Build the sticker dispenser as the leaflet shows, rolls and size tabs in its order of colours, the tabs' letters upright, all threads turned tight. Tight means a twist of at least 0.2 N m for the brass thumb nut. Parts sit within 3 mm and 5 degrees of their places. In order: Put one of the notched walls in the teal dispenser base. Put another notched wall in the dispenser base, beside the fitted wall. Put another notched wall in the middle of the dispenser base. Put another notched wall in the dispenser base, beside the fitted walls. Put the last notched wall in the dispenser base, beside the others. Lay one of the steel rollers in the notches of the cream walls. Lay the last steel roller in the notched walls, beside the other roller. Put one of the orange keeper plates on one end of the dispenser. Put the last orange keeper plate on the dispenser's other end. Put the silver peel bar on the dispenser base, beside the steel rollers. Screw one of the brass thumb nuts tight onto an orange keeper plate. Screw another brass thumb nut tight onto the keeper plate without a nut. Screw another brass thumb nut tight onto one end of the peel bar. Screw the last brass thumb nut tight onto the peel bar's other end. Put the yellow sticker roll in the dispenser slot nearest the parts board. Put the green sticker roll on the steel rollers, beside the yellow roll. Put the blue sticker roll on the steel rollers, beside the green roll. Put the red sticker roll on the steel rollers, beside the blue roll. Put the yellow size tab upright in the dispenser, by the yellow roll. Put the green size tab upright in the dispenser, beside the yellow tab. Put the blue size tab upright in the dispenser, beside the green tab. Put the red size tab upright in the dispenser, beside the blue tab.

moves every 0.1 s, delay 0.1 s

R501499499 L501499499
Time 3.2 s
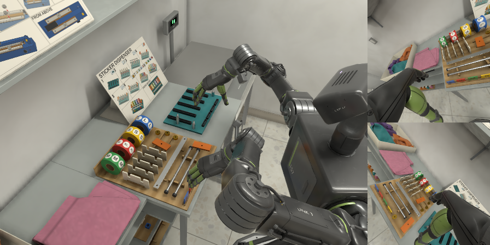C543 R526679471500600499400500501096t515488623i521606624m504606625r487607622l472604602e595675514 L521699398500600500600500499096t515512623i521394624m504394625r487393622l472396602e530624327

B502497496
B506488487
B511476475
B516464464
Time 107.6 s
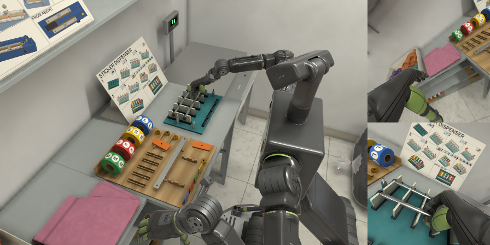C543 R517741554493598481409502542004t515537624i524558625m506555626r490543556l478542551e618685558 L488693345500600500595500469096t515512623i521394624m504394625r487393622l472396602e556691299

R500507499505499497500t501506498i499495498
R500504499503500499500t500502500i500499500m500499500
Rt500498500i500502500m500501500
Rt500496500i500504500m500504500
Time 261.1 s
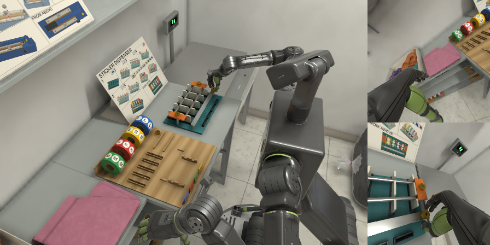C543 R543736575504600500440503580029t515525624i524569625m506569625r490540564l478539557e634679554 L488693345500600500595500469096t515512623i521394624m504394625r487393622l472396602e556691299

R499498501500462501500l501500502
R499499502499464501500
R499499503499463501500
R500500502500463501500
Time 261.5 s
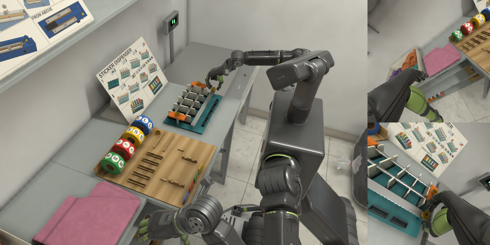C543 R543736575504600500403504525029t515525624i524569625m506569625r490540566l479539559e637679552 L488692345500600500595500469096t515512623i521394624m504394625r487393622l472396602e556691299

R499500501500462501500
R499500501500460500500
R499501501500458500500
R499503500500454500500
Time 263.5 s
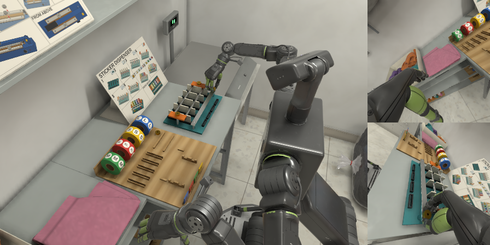C543 R543738575504600500413503451016t514532624i525563626m506564625r490540559l479540553e628678556 L488692345500600500595500469096t515512623i521394624m504394625r487393622l472396602e556691299

R500498501500543501500i498492498e528502489 Le501500500
R500498500500539501500m500493497r500501499
R500498500500537500500i498491497
R500498499500536499500r499501499
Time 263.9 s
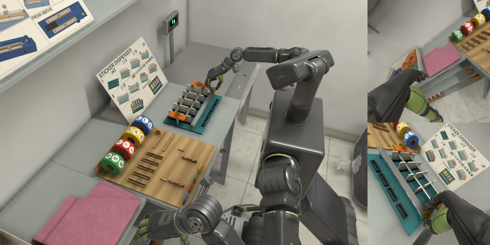C543 R543738575503600500401503513016t515533624i525563626m506564625r490541557l478541551e637678552 L488692345500600500595500469096t515512623i521394624m504394625r487393622l472396602e556691299

R500498499500536500500
R500498499500537500500
R500498499501540499500
R500499499501544499500
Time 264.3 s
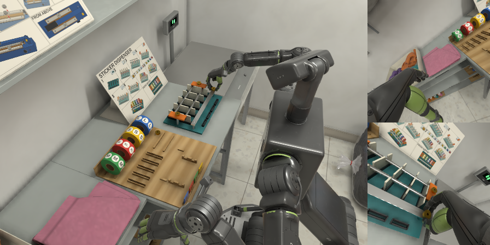C543 R543738575503600499423503564016t515533624i525563626m506564625r490542556l478541551e634677554 L488693345500600500595500469096t515512623i521394624m504394625r487393622l472396602e556691299

R500499499500548499500
R500500500500551499500
R500500500500551499500
R500500500500551499500e450499509 Le500499500
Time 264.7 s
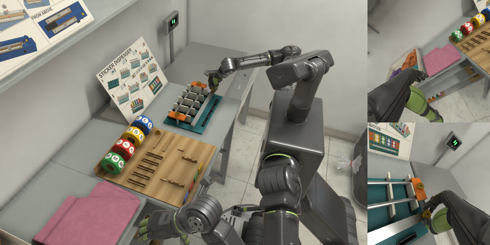C543 R542738575502600500486500599016t516532624i525563626m506564625r490542556l478541551e618678559 L488693345500600500595500469096t515512623i521394624m504394625r487393622l472396602e556691299

R500500500500551499500
R500500500501551499500
R500501500500551499500t501509498i498493498m500496499r500501499
R500501500500549499500t501510498i498492498e463500498
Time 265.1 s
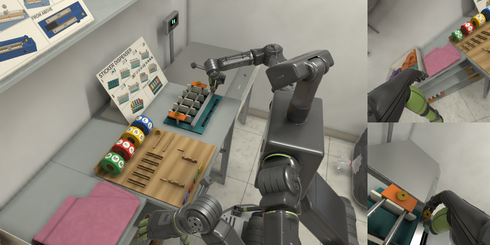C543 R542737575502600501559498580016t516532624i525562626m506563625r490542556l478541551e598678560 L488693345500600500595500469096t515512623i521394624m504394625r487393622l472396602e556691299

R500501500500540499500t501511498e472493497 Le500499500
R500501500500528499500t501508498i499494498m500497499e482491497
R501501500500516500500t500503499i500498499m500499499
R501501500500504500500t500499500i500501500m500501500
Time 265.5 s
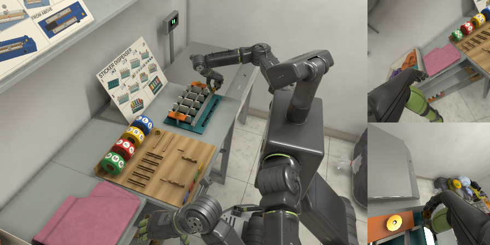C543 R542737575503600501593496537017t515531624i525562626m506563625r490543556l478541551e589675559 L488693345500600500595500469096t515512623i521394624m504394625r487393622l472396602e557690299

R501500500500489500500t500497500i500503500m500503500
R501499500500476500500t500495500i500505500m500505500
R501497500499464501500t500494500i499507500m500506500r500498504l500500503
R501496500499454501500t500496500i499505500m500503500r500499503l500499503
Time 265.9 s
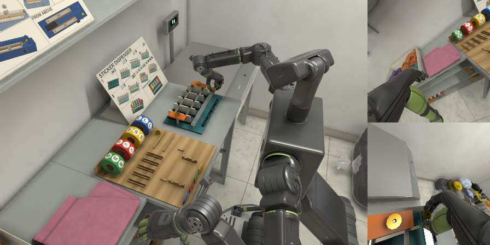C543 R542737575503600501581497558025t515527624i525566626m506567625r490543556l478541551e595675560 L488693345500600500595500469096t515512623i521394624m504394625r487393622l472396602e557691299

R501496500500450500500i499502500r500498507l501498506
R501496499500449500500r500499504
R501497499500449500500l500500503
R501498500500450501500r500500502l500500502
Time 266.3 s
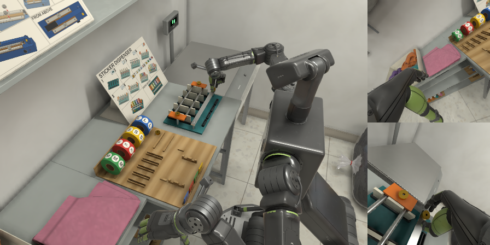C543 R542736575504600500518499598030t515524624i524570626m506569625r490540562l479539557e614676559 L488693345500600500595500469096t515512623i521394624m504394625r487393622l472396602e557691299

R500499500499450501500r500500502l500500502e549507489
R500499500499450501500r500500502
R500498501500451501500r500500502e539509486 Le499502500
R500498501500453501500
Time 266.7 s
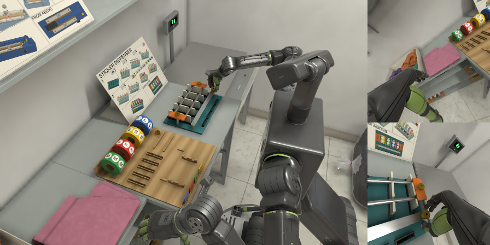C543 R543736575504600500437502578030t515524624i524570626m506569625r490540565l478539559e633679554 L488692345500600500595500469096t515512623i521394624m504394625r487393622l472396602e556691299

R499499501499458501500e519497493
R499499502499463501500
R499499502500464501500
R499499502500464501500
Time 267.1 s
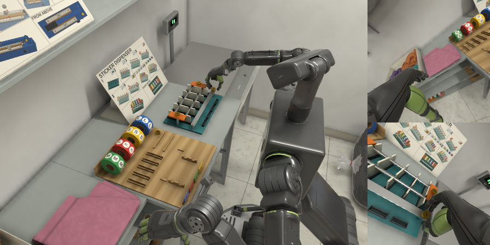C543 R543737575504600500404504528030t515524624i524570626m506569625r490540566l478540559e637678552 L488693345500600500595500469096t515512623i521394624m504394625r487393622l472396602e557691299

R499499502499463501500
R499500502500461500500
R499501501500458500500
R499502500500455500500
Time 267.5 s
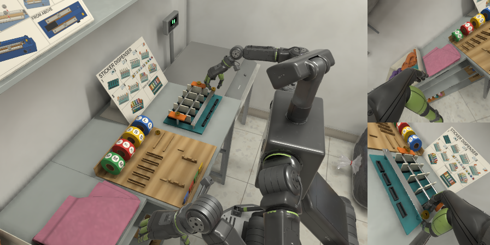C543 R543737575504600500405504468030t515524624i524570626m506569625r490540566l478540559e630677555 L488692345500600500595500469096t515512623i521394624m504394625r487393622l472396602e557691299

R498503500500452500500
R498504499500452500500t500505500i500494500m500494501
R498503499499461500500m500491501
R499502500499473500500t500505500i500494500m500495500
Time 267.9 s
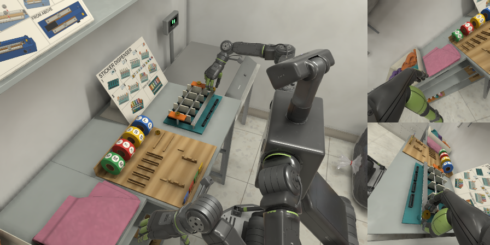C543 R543738575503600500441501419025t515526624i524567626m506566626r490540566l478540559e612677559 L488692345500600500595500469096t515512623i521394624m504394625r487393622l472396602e557691299

R500501500500486500500t500504500i500494500m500495500
Rt500504500i500499499m500499499
Rt500502499i499497499m500498499
Rt500506498i499495498m500497498r500500499l501500499
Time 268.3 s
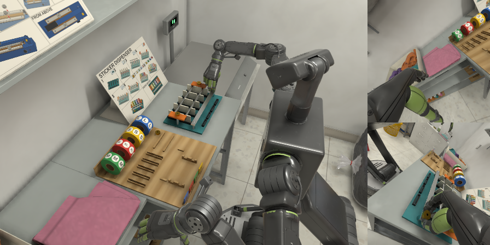C543 R542738575503600499457501410019t515530625i524564626m506562626r490540566l478540559e609677560 L488693345500600500595500469096t515512623i521394624m504394625r487393622l472396602e557691299

R501500500500502500500t501507498m500495499r500500497l501500497
R501499500500511500500m500495498
R501499501501523500500r500500497
R502498501501537499500t502508498i499494499r500500497l500500498
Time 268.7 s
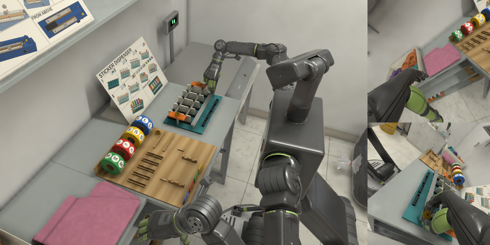C543 R542738575503600499446501416017t515530624i524563625m506562625r490540563l479540557e614677559 L488693345500600500595500469096t515512623i521394624m504394625r487393622l472396602e557691299

R502498501500546500500t502509497i499493498m500495498l500500498
R502497500500548501500m499494498r500500497l500501498e544504488
R502497500500546501500m499494498r500501497l501501498
R501498501500543500500l500501498
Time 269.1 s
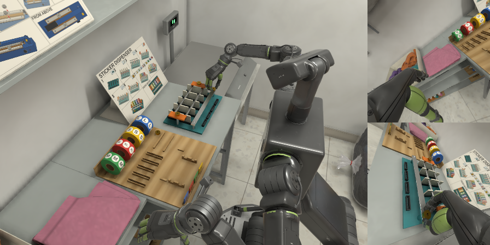C543 R543738575503600500406503466017t514532623i524564626m506564626r490540560l479540554e631678555 L488693345500600500595500469096t515512623i521394624m504394625r487393622l472396602e556691299

R500497500500539500500m500491497r500501498l500501498e520501491 Le501499500
R500497499500537500500i498492498r500501498l500501498
R501498498500537500500
R501498498501537500500
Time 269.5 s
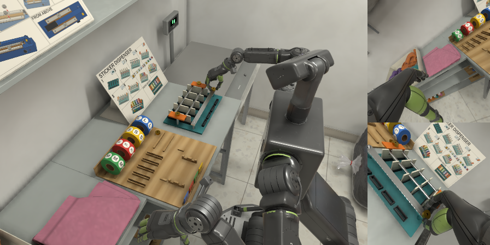C543 R543738575504600499403504525017t515531623i524564626m506562626r490541557l478542552e637678552 L488692345500600500595500469096t515512623i521394624m504394625r487393622l472396602e556691299

R501498498501538500500t502508498m500493496r499501499
R500498498500541500500
R500499498500544500500
R500499498500547500500
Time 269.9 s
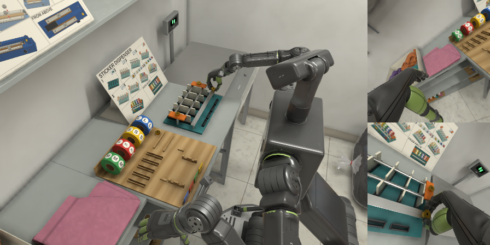C543 R543738575503600500441502581017t516532623i524564626m507563625r490542556l478542551e632677555 L488692345500600500595500469096t515512623i521394624m504394625r487393622l472396602e556691299

R499499498501550499500
R499500499501551499500
R499500499500552499500
R499500499500552499500e450498506 Le500499500
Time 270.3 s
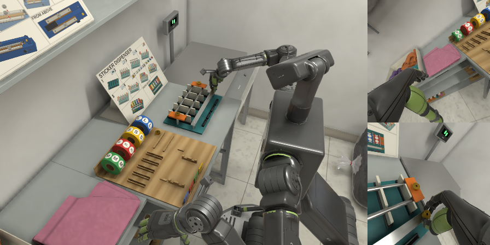C543 R543738575502600500504500600017t516531624i524563626m507562625r490542556l478542551e613678559 L488693345500600500595500469096t515512623i521394624m504394625r487393622l472396602e556691299

R499500500501552499500
R499500500501552499500
R499501500500550499500e462500498
R499500500500542500500e471494497 Le500499500
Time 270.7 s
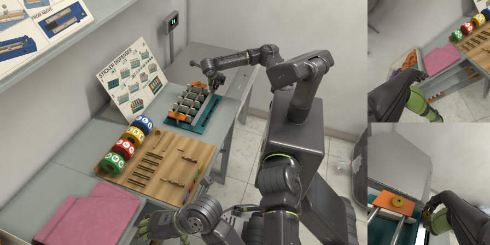C543 R542737575503600501580497561017t515530624i524563626m507561625r490542556l478542551e595677560 L488693345500600500595500469096t515512623i521394624m504394625r487393622l472396602e557691299

R499500500500530500500t502508498i499495498m499496499r500501500e480491497 Le500499500
R500500501500517500500t501503500i500498500m500498500
R500500501500505500500t500499500i500501500m500501500r500499500
R500500500500491500500t500497500i500503500m501503499r500499500
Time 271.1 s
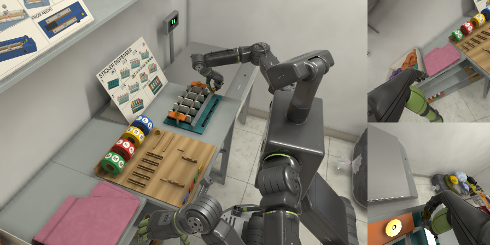C543 R542737575503600501594497535018t515529624i524563626m506562625r490543556l478542551e590675559 L488693345500600500595500469096t515512623i521394624m504394625r487393622l472396602e557691299

R500499500500478500500t500495500i500505500m500505500
R501498500500465500500m500504500
R501497500499454500500t500499500
R501496499499450500500i500502500m500502500r500499502l500499501
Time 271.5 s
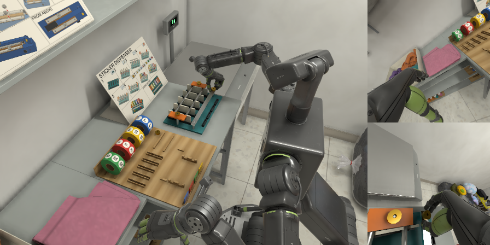C543 R542737575503600500564498576027t515525624i524568626m507567625r490542556l478542551e599675560 L488693345500600500595500469096t515512623i521394624m504394625r487393622l472396602e557691299

R501496499500450500500t501500500m500502500r500499504l501497503
R501497500500449500500t500499500l501498505
R501498500500449501500r500500506l500499503
R501498500500449501500r500500505l500500502
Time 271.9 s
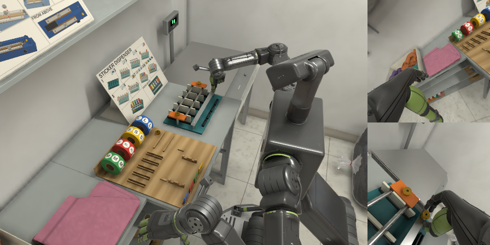C543 R542736575504600500502500600029t515525624i524569626m507569625r490540560l479539555e618677559 L488693345500600500595500469096t515512623i521394624m504394625r487393622l472396602e557691299

R500498500500449501500r500500504l500500502e546508486
R500499500500451501500m500501500
R500499500499454501500r500500502l500500502
R500498502499457501500
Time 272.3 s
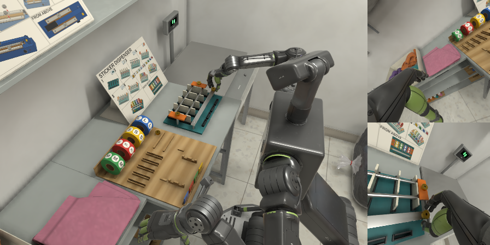C543 R543736575504600501432502574029t515525624i524569626m507569625r490540565l478539557e635679553 L488692345500600500595500469096t515512623i521394624m504394625r487393622l472396602e556691299

R499499502500462501500l501500502
R499499502500464501500
R499499502499464501500
R499500502499464500500
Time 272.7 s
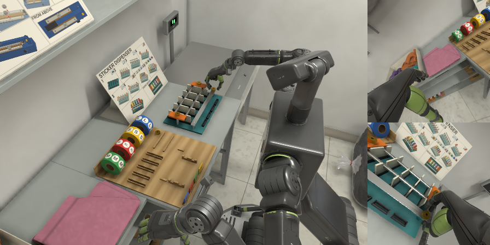C543 R543736575503600500403503523030t515525624i524569626m507570625r490540566l479539559e637679552 L488692345500600500595500469096t515512623i521394624m504394625r487393622l472396602e556691299

R499501501500463500500
R499501501500460500500
R499501500500455500500
R498502500500452500500
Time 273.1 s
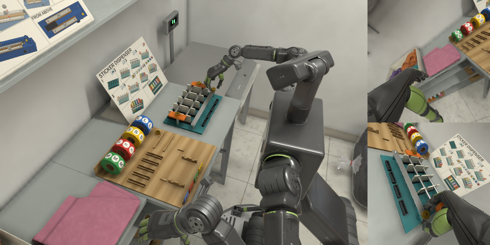C543 R543737575503600500411503455030t515525624i524570626m507570625r490540566l479539559e627678556 L488692345500600500595500469096t515512623i521394624m504394625r487393622l472396602e556691299

R498504500500451500500t500503500i500493499m500496500
R499504499500459500500t500509500m500490500e460496507
R499503500500470500500m500496501e469497505
R500501500500483500500t500503500i499496500m500495500
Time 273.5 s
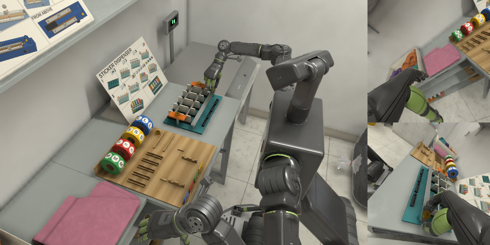C543 R543738575503600500453501412019t515530624i524564625m507564626r490540566l479539559e610677560 L488692345500600500595500469096t515512623i521394624m504394625r487393622l472396602e557690299

Ri499499500m500499499
Rt501505498i499497499m499497498r500500498l500500499
Rt501510497i499495498m499496498r500500497l500500497
R500500500
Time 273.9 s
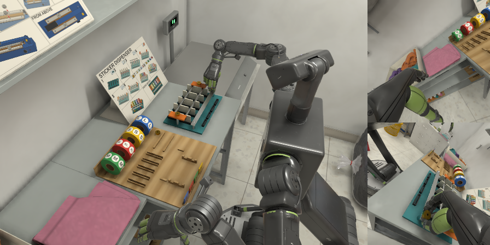C543 R543738575503600500457501410018t515530624i524564625m506563625r490540565l479539558e609677560 L488693345500600500595500469096t515512623i521394624m504394625r487393622l472396602e557691299

Rt501510498i499494499m500495499r500500497l501500497
R500499500500505500500r500500497
R500499500500515500500l501501498
R501499500500527500500m500495498r500500497l500500498
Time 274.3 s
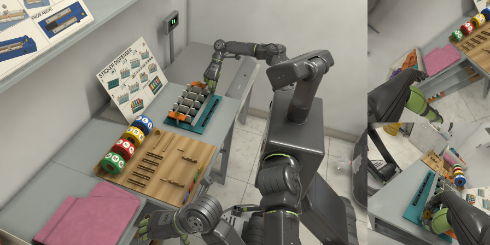C543 R543738575503600499452501413017t515531624i523563625m506563625r490540562l479539555e612677560 L488693345500600500595500469096t515512623i521394624m504394625r487393622l472396602e557691299

R502499500501540500500
R502498501501547500500r500501497l500500498
R501497500500547500500
R501498500500544500500e533504489 Le500501500
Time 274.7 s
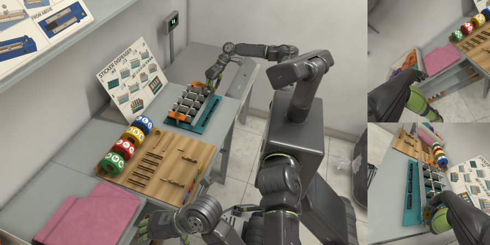C543 R543738575504600500407503464017t514531624i524564626m507564626r490541558l479540553e629677556 L488693345500600500595500469096t515512623i521394624m504394625r487393622l472396602e557691299

R500498500500541501500t503508497i499493498r500501498l500501499
R500497500500538501500
R501498499500537500500
R501498499500536500500r499501499l500501499
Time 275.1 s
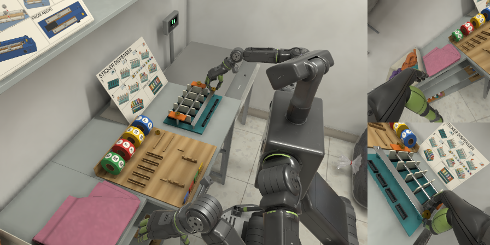C543 R543738575503600499403503523017t515532624i524564626m506564626r490542557l478541552e637678552 L488692345500600500595500469096t515512623i521394624m504394625r487393622l472396602e557691299

R500498498500536499500
R500498498501538499500
R500499499501542499500
R500499499500545500500
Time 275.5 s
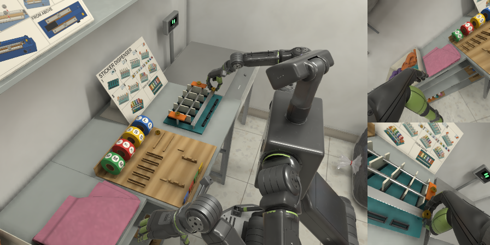C543 R543738575503600500426503567017t515532623i524564626m506564626r490542556l478542551e634677554 L488692345500600500595500469096t515512623i521394624m504394625r487393622l472396602e557691299

R500499499500548499500
R500500499501550499500
R499500499501552499500
R499500500500552498500e448498508 Le500499500
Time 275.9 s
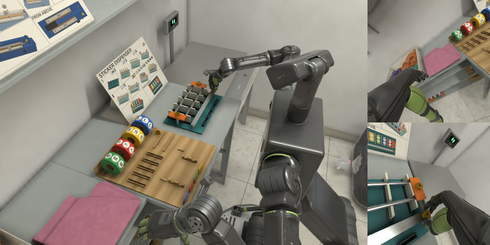C543 R542738575502600500501500600017t516531623i524564626m506563625r490542556l478542551e617678559 L488693345500600500595500469096t515512623i521394624m504394625r487393622l472396602e557691299

R499500500500551498500t500508499r500501500
R500500500500552498500
R500501500500552499500
R500501500500548499500e464498498
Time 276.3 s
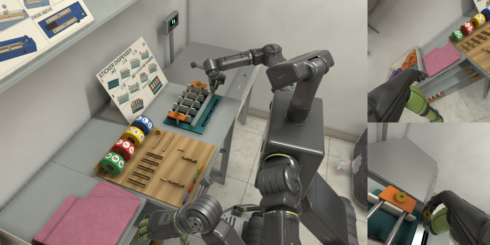C543 R542737575502600500564498577017t515530624i524563626m506562625r490543556l478542551e597678560 L488693345500600500595500469096t515512623i521394624m504394625r487393622l472396602e557691299

R500500500500538499500e473492497 Le498502501
R500500500500526499500t501506498i499496499m500498499e482492497
R500500500500513499500t500502500i500499500m500499500
R501500500500501500500t500499500i500502500m500502500
